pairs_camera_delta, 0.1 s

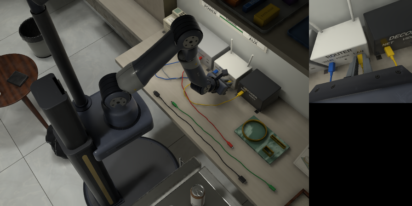R 347 -96 1674, 67 -8 73, 60 64 -48, 15. Camera 1418, -9 -55 -83

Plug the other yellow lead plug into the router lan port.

position x=+0 y=+1 z=-1 rotation rx=-0.1 ry=+0.0 rz=+0.1 grip=+10
